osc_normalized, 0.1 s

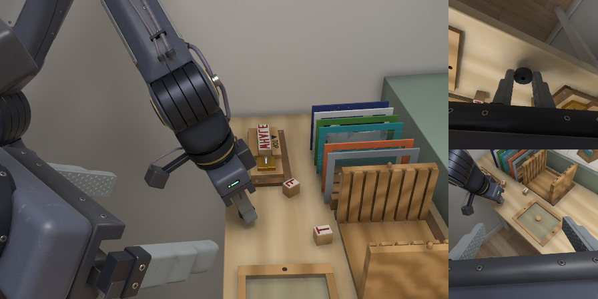R 378 -138 269, 53 58 -62, 72 -69 -4, 110. L 459 116 35, 30 9 -95, -32 95 -1, 25. Camera 451 -374 488, -3 82 -57, 100 -2 -8

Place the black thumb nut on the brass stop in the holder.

[0.000, 0.000, 0.000, 0.000, 0.000, 0.000, -1.00, 0.027, 0.062, 0.071, -0.023, 0.028, 0.210, 1.00]
